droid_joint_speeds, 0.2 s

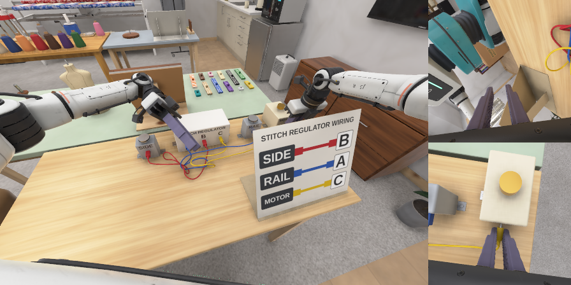R joints 95 24 -122 47 -64 60 -4, 674 -259 886, 21 8 -98, 36 -93 0, 13. L joints 81 36 -93 64 -24 98 135, 419 96 1025, -62 -72 -32, 57 -13 -81, 27. Torso joints 380. Base. Head 6 48. Camera 149 9 1347, 66 7 -74, 11 -99 0

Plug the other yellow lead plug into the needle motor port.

[-0.07, -0.10, 0.04, -0.21, 0.04, 0.06, -0.09, 1.00, 0.00, -0.01, 0.00, -0.02, 0.00, 0.01, -0.01, 0.79, 0.000, 0.000, 0.000, 0.00, 0.00, 0.00]
